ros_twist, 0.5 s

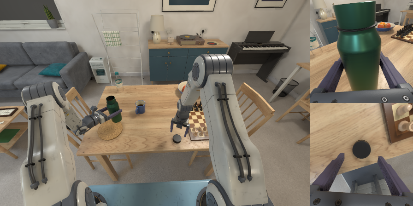R 695 -175 87, 0 0 -100, -43 -90 -1, 80. L 837 227 183, 76 -61 -21, -62 -78 0, 69. Camera 244 -4 763, 74 -3 -67, -5 -100 0

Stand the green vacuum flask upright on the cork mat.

right_twist: {linear: {x: 0.000, y: 0.000, z: 0.000}, angular: {x: 0.00, y: 0.00, z: 0.00}}
right_gripper: {position: 0.080}
left_twist: {linear: {x: -0.028, y: 0.090, z: -0.122}, angular: {x: 0.00, y: 0.00, z: 0.02}}
left_gripper: {position: 0.059}
